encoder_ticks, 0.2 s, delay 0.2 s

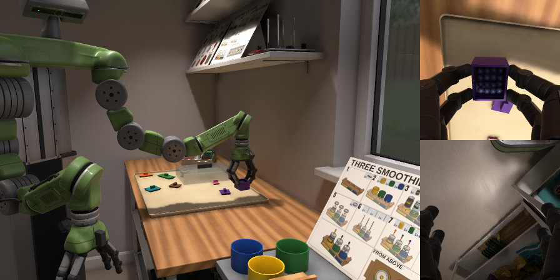R joints 6 -34 66 82 117 151 21, 400 -229 37, 0 0 -100, 0 100 0, 126, tips 18 -74 147, 18 74 147, -18 74 147, -18 -74 147. L joints 42 21 36 58 116 153 125, 463 541 86, 0 0 -100, -63 -78 0, 41, tips 19 28 146, 18 -29 146, -18 -29 146, -18 28 146. Torso joints 635. Base. Camera 974 -707 480, -46 87 -16, 88 47 -1
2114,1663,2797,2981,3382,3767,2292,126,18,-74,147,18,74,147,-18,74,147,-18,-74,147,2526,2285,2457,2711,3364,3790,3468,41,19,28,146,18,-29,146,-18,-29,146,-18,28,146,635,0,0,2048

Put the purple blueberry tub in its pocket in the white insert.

2114,1682,2759,3001,3380,3771,2290,126,18,-74,147,18,74,147,-18,74,147,-18,-74,147,2644,2255,2559,2633,3352,3797,3249,26,19,17,143,18,-13,141,-18,-13,142,-18,13,142,640,0,0,2048
